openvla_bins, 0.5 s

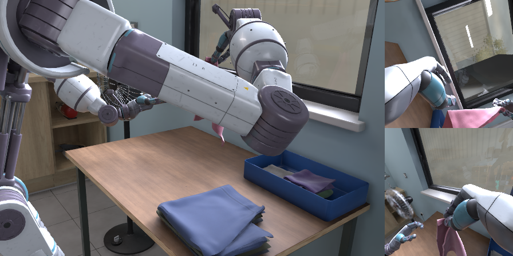R 88 -258 1331, -52 54 66, 53 -40 75, 0, tips 19 45 154, 31 63 155, 5 63 154. L -111 -126 1536, 89 -11 -45, -41 27 -87, 41, tips 21 -28 153, 30 -89 155, 6 -89 154. Base. Camera 619, 2 -95 -31

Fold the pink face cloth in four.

128 128 128 128 128 128 0 128 128 128 128 128 128 128 128 128 128 128 128 128 128 128 88 128 128 128 128 128 128 128 128 128 128 128 128
